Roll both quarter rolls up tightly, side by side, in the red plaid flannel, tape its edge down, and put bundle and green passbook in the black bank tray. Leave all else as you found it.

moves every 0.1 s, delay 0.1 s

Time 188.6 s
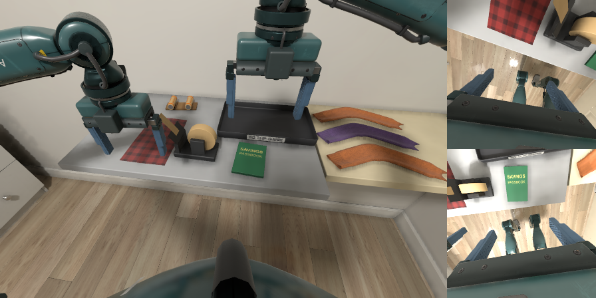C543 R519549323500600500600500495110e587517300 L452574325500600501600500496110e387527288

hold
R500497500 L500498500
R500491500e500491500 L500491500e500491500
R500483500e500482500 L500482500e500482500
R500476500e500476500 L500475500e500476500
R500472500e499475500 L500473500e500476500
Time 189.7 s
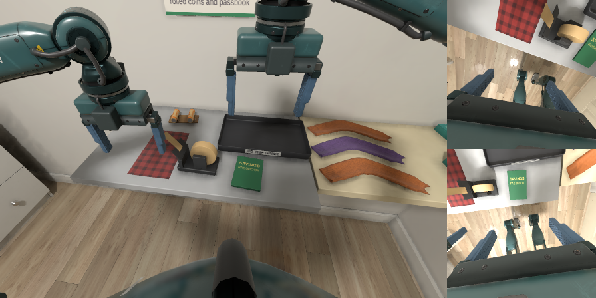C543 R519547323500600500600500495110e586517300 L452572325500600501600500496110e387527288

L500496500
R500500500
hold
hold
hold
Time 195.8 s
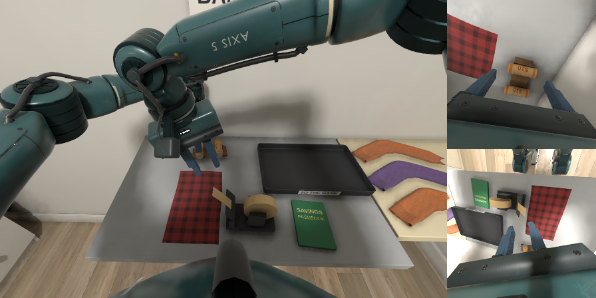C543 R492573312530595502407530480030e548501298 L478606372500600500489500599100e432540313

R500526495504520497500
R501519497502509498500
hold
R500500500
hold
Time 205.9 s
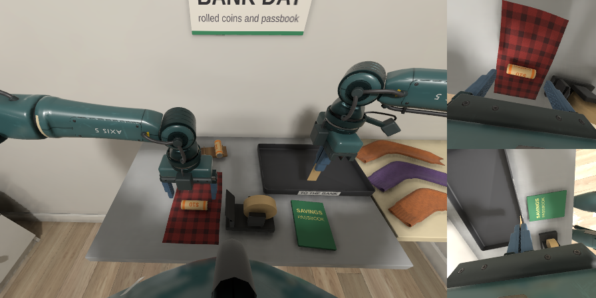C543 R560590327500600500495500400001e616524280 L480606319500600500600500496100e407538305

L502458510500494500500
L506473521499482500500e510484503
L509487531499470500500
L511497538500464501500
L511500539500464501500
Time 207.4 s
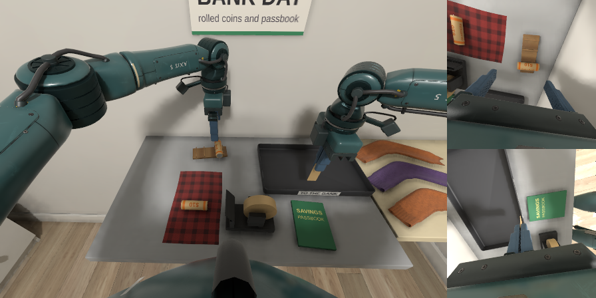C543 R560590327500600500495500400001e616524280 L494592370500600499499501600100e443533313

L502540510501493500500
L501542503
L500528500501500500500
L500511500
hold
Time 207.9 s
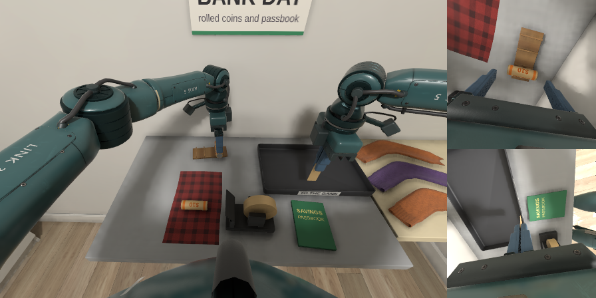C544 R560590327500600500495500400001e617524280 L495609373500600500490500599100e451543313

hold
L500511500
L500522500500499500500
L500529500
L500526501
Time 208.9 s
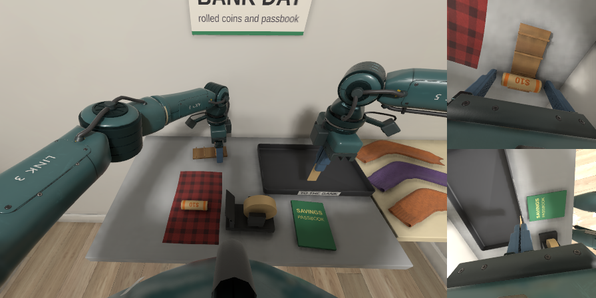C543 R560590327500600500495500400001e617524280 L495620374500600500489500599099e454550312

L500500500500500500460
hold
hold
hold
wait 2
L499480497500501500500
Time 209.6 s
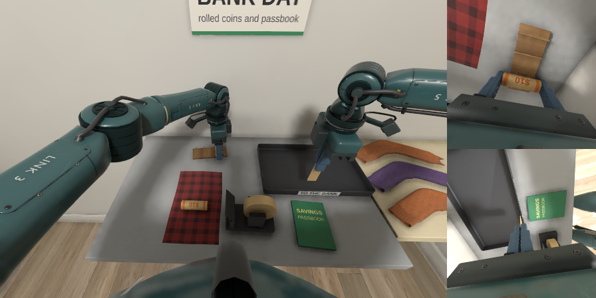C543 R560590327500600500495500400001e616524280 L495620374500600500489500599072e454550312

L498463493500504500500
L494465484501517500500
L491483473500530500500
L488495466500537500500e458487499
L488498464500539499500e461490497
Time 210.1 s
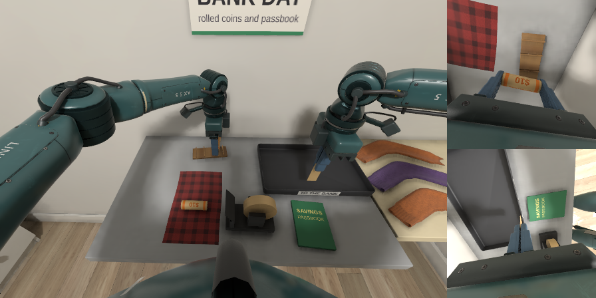C543 R560590327500600500495500400001e616524280 L493609367499600501512499599072e441542314

L489499463500539499500e466491495
L489500463500539500500
L488500463500539500500
L488499463500538500500
L488500464500538500500
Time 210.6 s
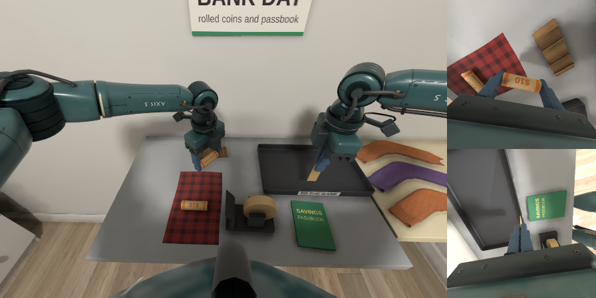C544 R560590327500600500495500400001e616525280 L487610348500600501573500569072e423538311

L489501464500539500500
L489502465500539500500
L490505468500536500500
L493517477500525500500
L496528485499512500500
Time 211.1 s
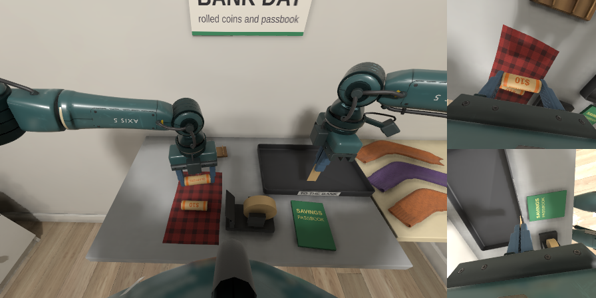C543 R560590327500600500495500400001e617525280 L481611330500600501600500507072e411537307

L498528492499504500500
L499521497500501500520
L500510500
L500504500
hold
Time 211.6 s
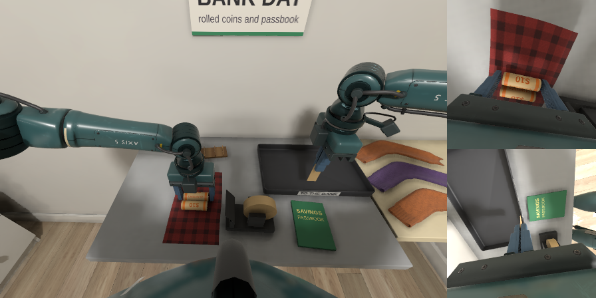C543 R560590327500600500495500400001e617525280 L480622326500600500600500495085e411543307

hold
hold
L500482500e498486500
L500466498500498500460
L499468492500486501460
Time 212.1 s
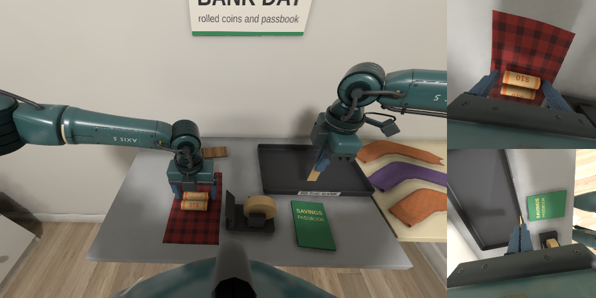C544 R560590327500600500495500400001e617525280 L480618326500600500600500496092e411541307

L499483484499473501460
L499493479499463500460
L499498477500459500460
L499500476500458501463
L499500476500457501500
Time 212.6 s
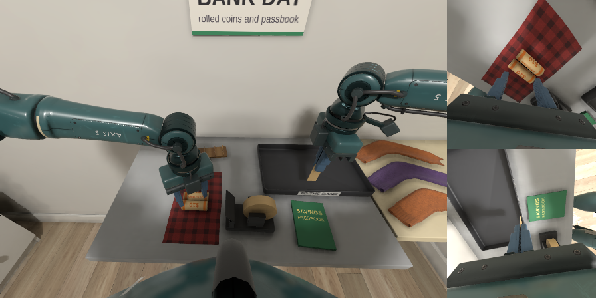C543 R560590327500600500495500400001e617525280 L480611317500600500587500549049e408537305

L499500476500457500500
L498500476500457500500e496499498
L499501477499457500500
L499504478499459500500
L499512481500470500500
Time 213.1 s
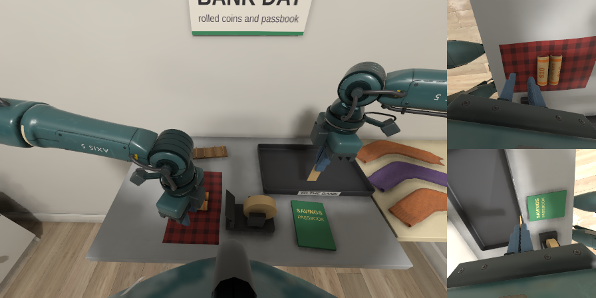C543 R560590327500600500495500400001e616524280 L479611304500600500528500596026e406537304

L499517485500481500500
L500513491499491500500
hold
hold
hold
L500504500
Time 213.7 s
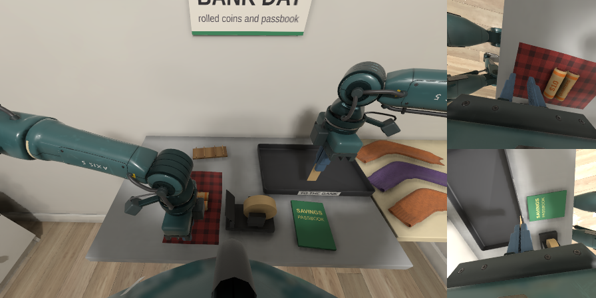C543 R560590327500600500495500400001e616524280 L479616299500600499504501600026e406541304

L501510501
L501515501500501500500
L501516500
L501513500501501500500
L501508500
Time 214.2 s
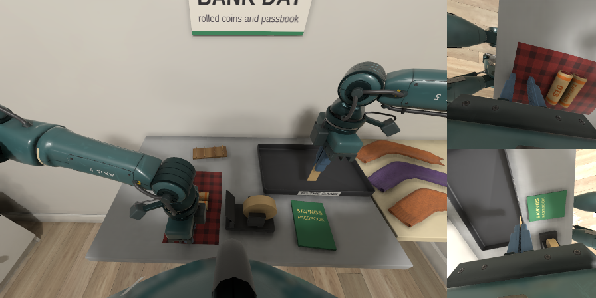C543 R560590327500600500495500400001e617524280 L479622299500600500505500600026e407545305

L500505500
hold
L500504500499500500490
L500504501499500500490
L500503501499500500490
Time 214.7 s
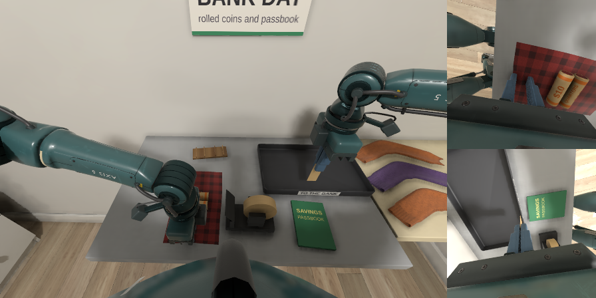C543 R560590327500600500495500400001e616525280 L480623300500600501506499600017e408545305

L499503501499500500492
L499503501499500500494
L499503501
hold
L499503501
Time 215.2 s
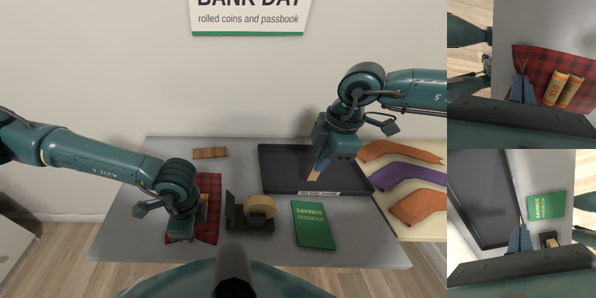C543 R560590327500600500495500400001e616525280 L480623300500600500506500600002e407545305

hold
hold
L499489502496500501500
L499478504493500501500
L500473509491500500495
L500475512490500500500
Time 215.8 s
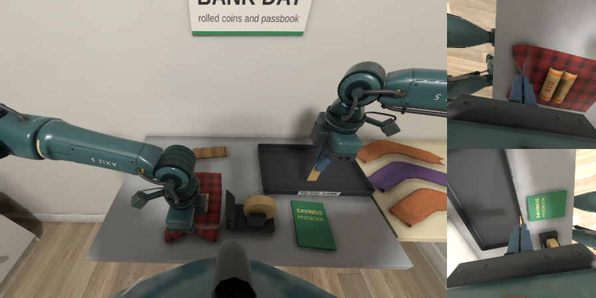C544 R560590327500600500495500400001e616524280 L479617302499600493506507600002e407543305

L501478518489500500500
L502483522489500501500
L502489525488500501500
L502495527488501501500
L502502527487501500500
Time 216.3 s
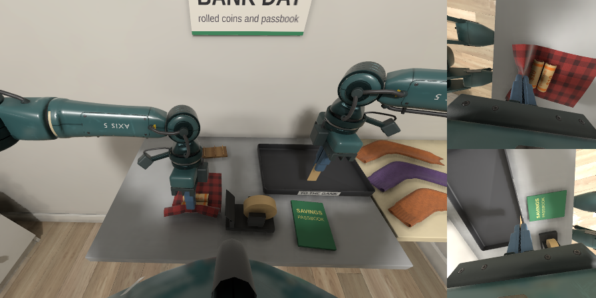C543 R560590327500600500495500400001e616524280 L480608312498596474505527596002e409540306

L502509525487500500500
L501517521491500500500
L501521516495500501500
L501516509498500501500
L501506505499500500514
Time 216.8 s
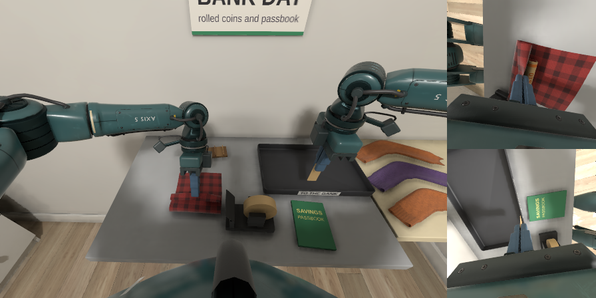C543 R560590327500600500495500400001e616524280 L481615323497591458505542590002e418546309

L500495509500500500512
L500489513502500500540
L501491506509500499540
L500497495516500499540
L499499489519499499540
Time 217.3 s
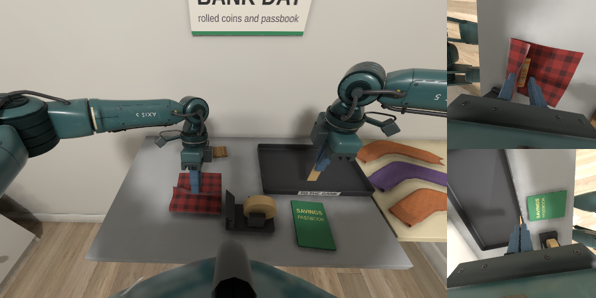C544 R560590327500600500495500400001e616524280 L481613326498594465506535593033e419545310

L499499488520499499532e481485493
L499499489520500499500
L499499489519500499500
L499499493512500499500
hold
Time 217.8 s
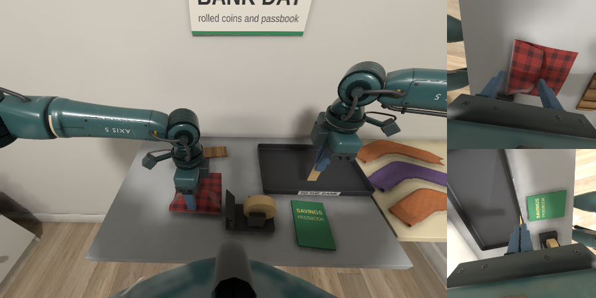C543 R560590327500600500495500400001e617524280 L480612321500600499506501600070e409539306

hold
hold
L499503492
L499508485
L499513490
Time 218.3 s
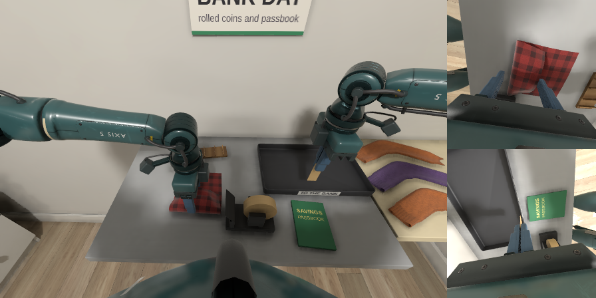C543 R560590327500600500495500400001e616524280 L480613319500600500506500600070e408538305

L500517500
L501520505
L501520504500500500475
L500513502
hold
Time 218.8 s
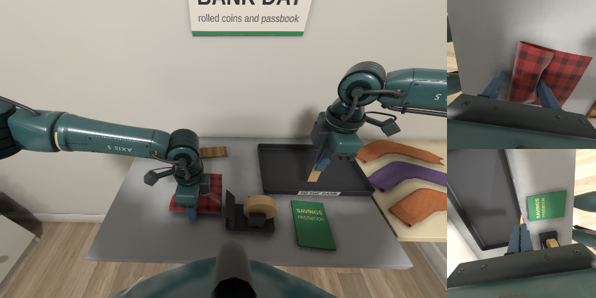C543 R560590327500600500495500400001e616524280 L480621318500600500506500600061e409543306

hold
L500500500
hold
L500500497500499500492
L499500484
L498500470
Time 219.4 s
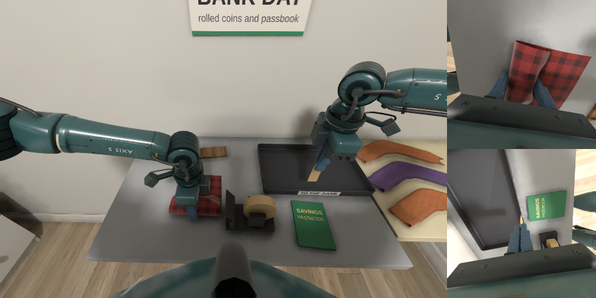C544 R560590327500600500495500400001e616524280 L480622318500600500505500600052e409544306

L497500462
L497500463e498500498
L498500477
L500500492499500501514
L500499500494500501506
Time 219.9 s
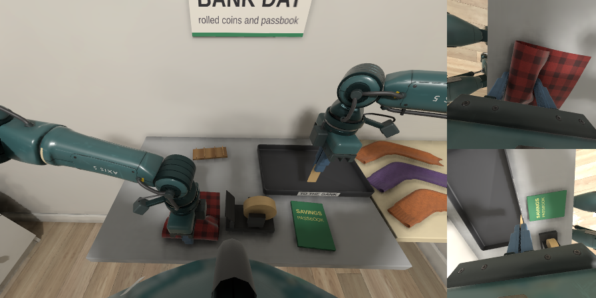C543 R560591327500600500495500400001e616525280 L479623303500600500505500600053e407545305

L500497502488501501500
L500495506482501501492
L501494509478500501497
L502494511481500500500
L502496512487500500497
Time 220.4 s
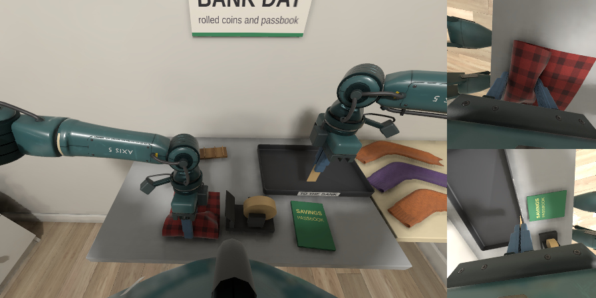C544 R560591327500600500495500400001e616525280 L479621306498596471505529595055e410546306

L501498512492500500500
L501500512494500500495
L500500512495500500500
L501501513494500501494
L501501513492500501500
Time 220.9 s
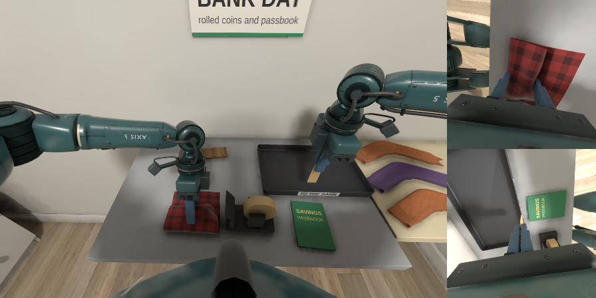C543 R560591327500600500495500400001e616525280 L480620311498591460505540591043e413548307

L501501513490500500493
L501500512489500500500
L501500511491500501493
L501500512504500500500
L500501512519500499500
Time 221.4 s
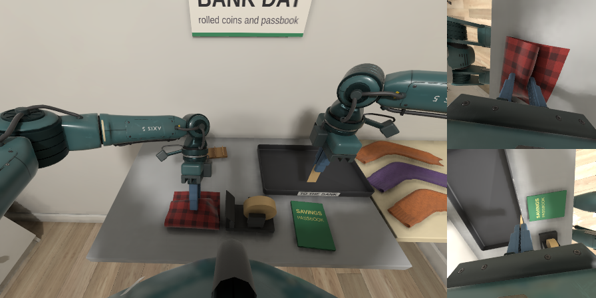C543 R560591327500600500495500400001e616525280 L480619318497584445505555583028e420551309

L499500513528500499500
L500499514530500499500
L501497517529499499500e486479496
L501495516527499498490
L500489503517500499490
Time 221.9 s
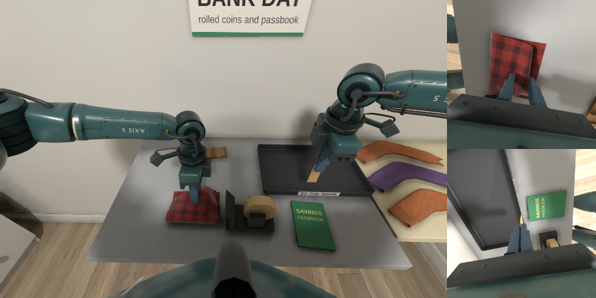C543 R560590327500600500495500400001e616524280 L480618325499599490505510599027e413542308

L499484486507500499490
L498489466501500500500
L497498453500500500497
L497502465
L499501486
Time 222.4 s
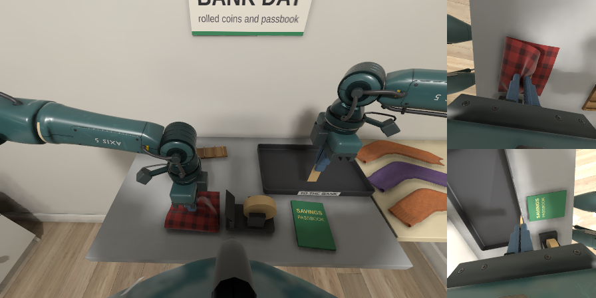C543 R560590327500600500495500400001e616525280 L480613312500600501506499600011e408538305

L500500499
hold
hold
L500500500500500500503
L500501500500500500489
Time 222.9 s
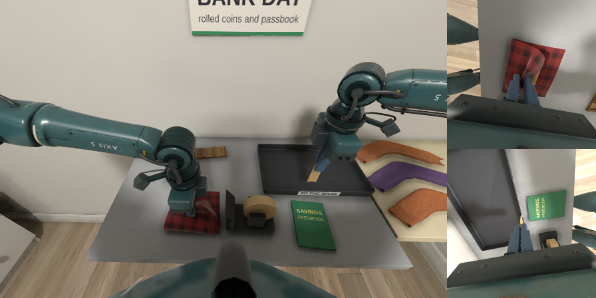C543 R560590327500600500495500400001e617525280 L480613311500600500506500600011e407538305

L500502500
L500502501
L500502501
L500502500
hold
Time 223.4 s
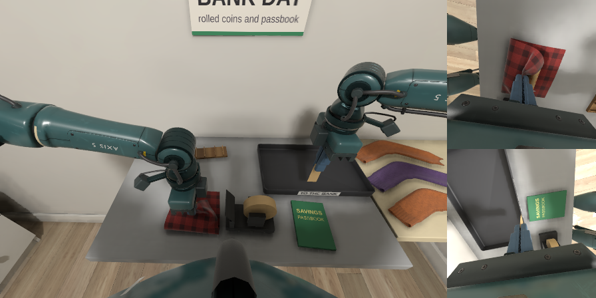C543 R560590327500600500495500400001e616525280 L480614311500600500506500600002e407538305

L501500503497500500500
L501498510493500500500
L501498515490500501500
L501498516489500501500
L502500516489500500500
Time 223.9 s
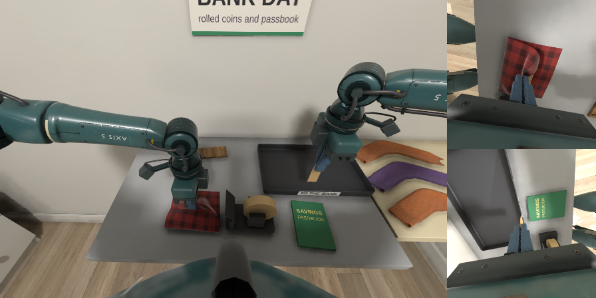C543 R560590327500600500495500400001e617525280 L480614315499599490505510599002e409539306

L502501517490500500500
L501502517491501500500
L501503517492501501500
L501503517492500501500
L501503517492500500500
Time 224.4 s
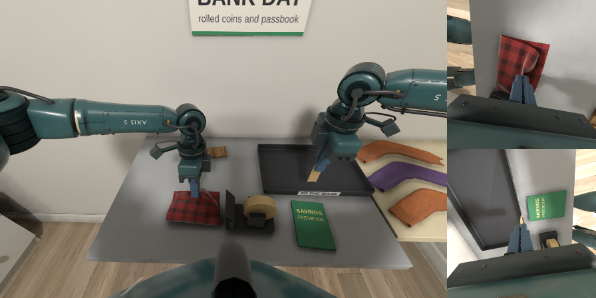C543 R560590327500600500495500400001e617525280 L481615324498596473506527596002e414542308

L501502513493500500500
L501501506
hold
hold
hold
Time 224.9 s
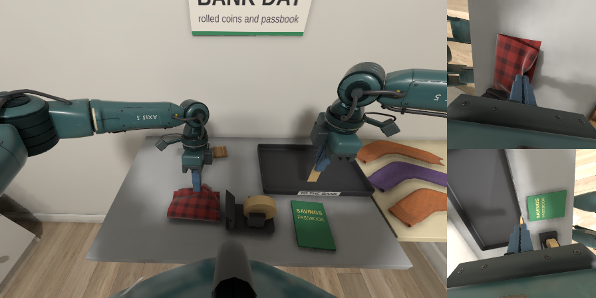C543 R560590327500600500495500400001e616525280 L481616328498594466506534594002e419545310

hold
hold
L500503501500500500515
L500504502500500500512
L500498505501500500500
L500488507504500500500
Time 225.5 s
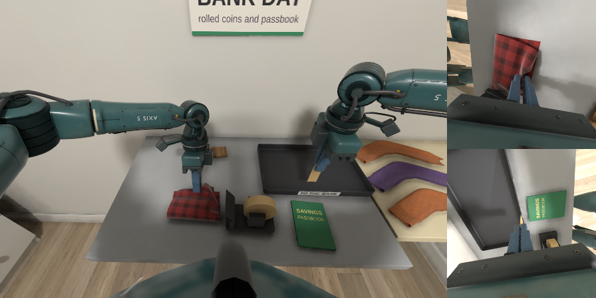C543 R560590327500600500495500400001e616525280 L481616329498594466506534594012e419545310

L500480503510500499500
L499478495516500499500
L499485485519500499500e477479491
L499495478518499499500e480483491
L499506478513499499500
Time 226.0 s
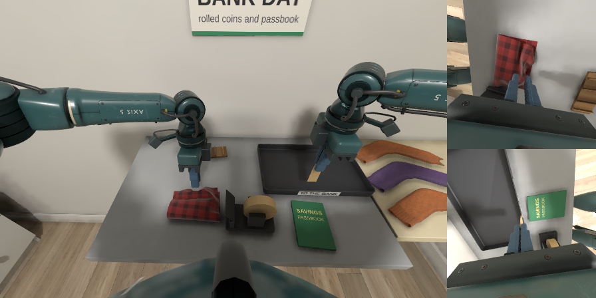C543 R560590327500600500495500400001e617525280 L481608328499599485506515599014e413537308

L499511484509500500500
L499509491
L499504496501500500500
hold
hold
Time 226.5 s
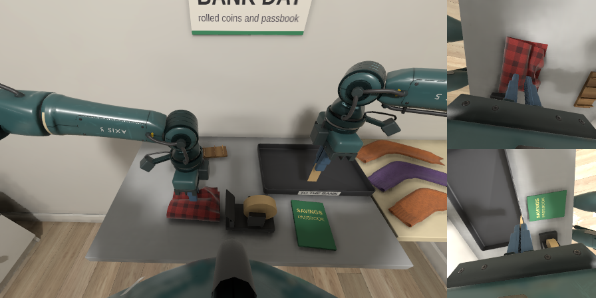C543 R560590327500600500495500400001e616524280 L480611320500600500506500600014e409536306

L500506501
L500511501
L500514500
L500512498
L499508490
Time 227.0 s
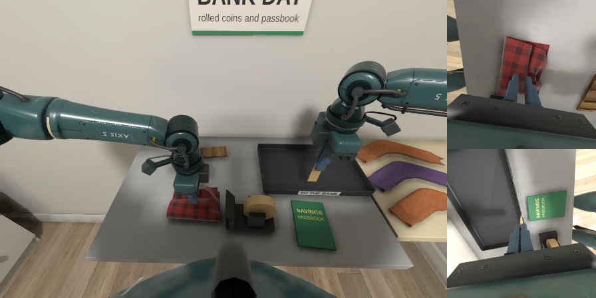C543 R560590327500600500495500400001e617524280 L480615320500600500506500600014e410538306

L499503480
L498502474
L498501472500500500497
L498502473500500500496
L498502473499500501490
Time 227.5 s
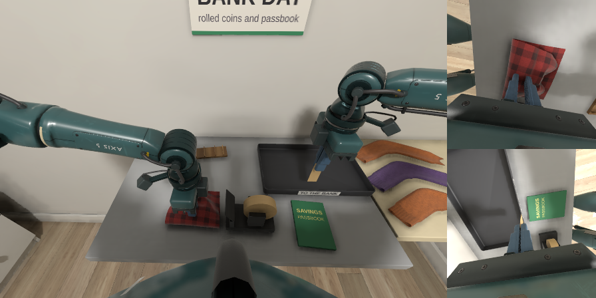C543 R560590327500600500495500400001e616524280 L480616311500600500506500600013e408539305

L498502473499500501503
L498502475e500500501
L498498484e499498500
Re500499500 L499495494e499495499
L500492499500500500500
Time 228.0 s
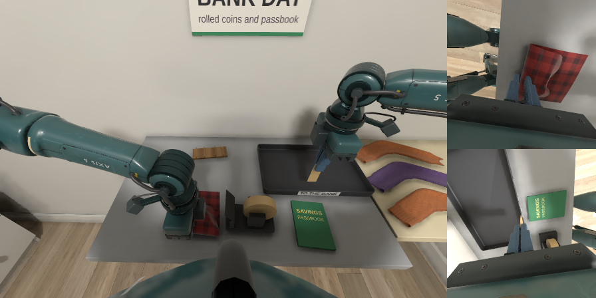C543 R560590327500600500495500400001e616525280 L479617299500600500506500600013e407539305

L500491500500500500540
L500491504500500500540
L500492508500500500540
L501495514500500500539
L501498516
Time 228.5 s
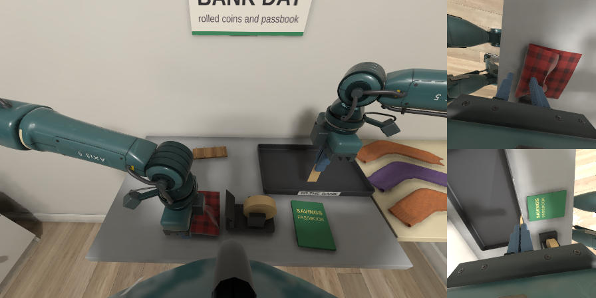C543 R560590327500600500495500400001e616524280 L479612300500600500506500600040e407536305

L501500511
L500500504
hold
hold
hold
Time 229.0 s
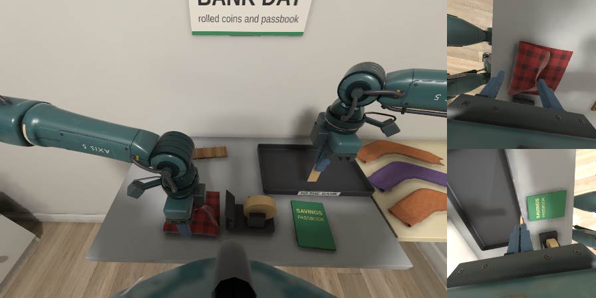C543 R560590327500600500495500400001e616524280 L479611305500600500506500600070e407536305

hold
L500503494500500500516
L499505488
L499506485
L499506486
L500510491
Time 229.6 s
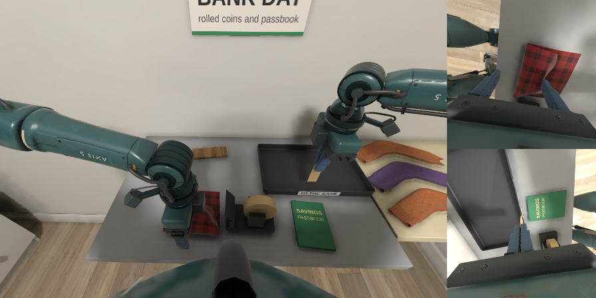C543 R560590327500600500495500400001e616524280 L479613300500600500506500600086e407537305

L500512496
L500508494
L499502489
L499496492
L500490500
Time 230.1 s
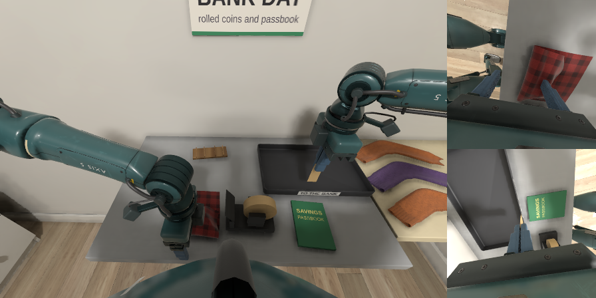C543 R560590327500600500495500400001e616524280 L479616296500600500506500600086e407540305

L501490511
L501495518e501492500
L501499524
L502500523
L501501515
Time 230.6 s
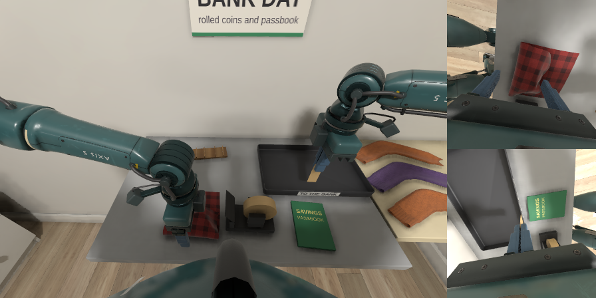C543 R560590327500600500495500400001e616524280 L479614304500600500506500600086e407537305

hold
hold
hold
L500505499500500500483
L500511498
L500514498
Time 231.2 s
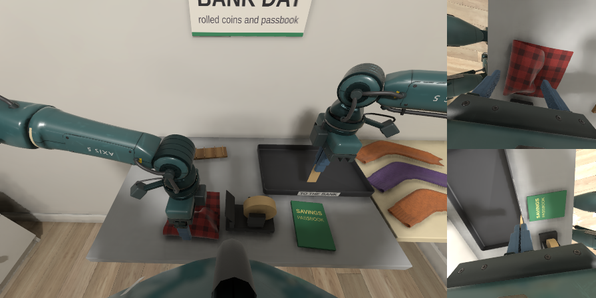C543 R560590327500600500495500400001e616525280 L479615306500600500506500600085e407538305

L500513498
L500512497
L500510497
L500508496
L500506496500500500480
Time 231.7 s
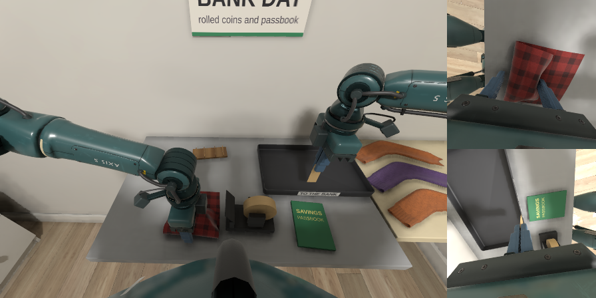C543 R560590327500600500495500400001e616525280 L479622304500600500506500600069e408542305

L500504499
L500502502
hold
hold
hold
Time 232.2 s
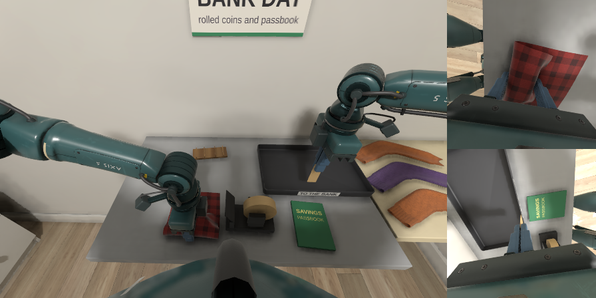C543 R560590327500600500495500400001e616525280 L479623304500600500506500600052e408543306

L500500503497500500504
L500498505494500500500
L500498506493500500500
L501497505493500500500
L501497504492500501500
